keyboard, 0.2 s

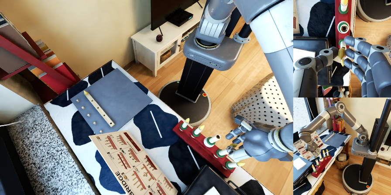R 314 550 97, -10 99 11, 74 0 68, 14, tips 0 -20 176, 30 12 177, 0 17 178, -30 15 178. Base. Camera 831, -4 87 50, 100 4 0

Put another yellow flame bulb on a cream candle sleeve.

> d18 f17 s8 q9 x14
